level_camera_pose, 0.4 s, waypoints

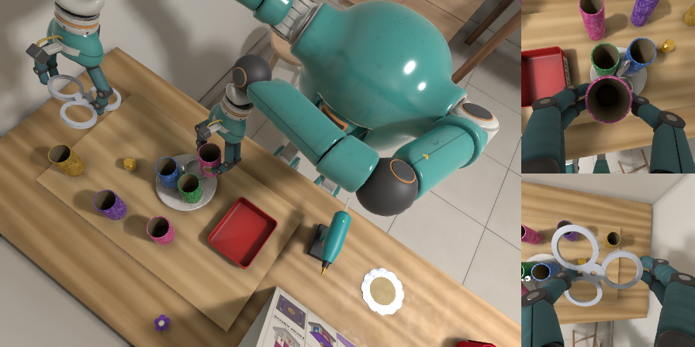R -291 537 368, -34 91 -23, -85 -20 49, 89, tips 0 -54 145, 12 52 147, -12 53 146. L -37 674 308, -32 90 -30, -68 0 73, 45, tips 0 32 145, 12 -30 146, -12 -31 147. Base. Camera 812, 11 92 37, 99 -12 0
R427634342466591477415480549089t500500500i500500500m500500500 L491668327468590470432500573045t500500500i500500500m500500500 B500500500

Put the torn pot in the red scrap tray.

R427634342466591477415480549074t500507500i500495500m500494500 L510671293459590482461500592030t500494499i500504499m500505499
